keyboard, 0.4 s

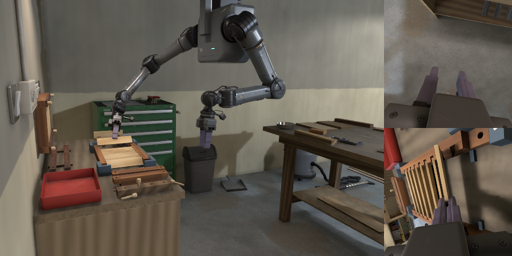R -426 380 1577, 6 68 -73, -29 71 64, 5. L 63 332 1272, -8 99 -8, -39 4 92, 35. Base. Camera 458, 0 20 98, 100 -2 0

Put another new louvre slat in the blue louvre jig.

R> d2 f4 s3 x5
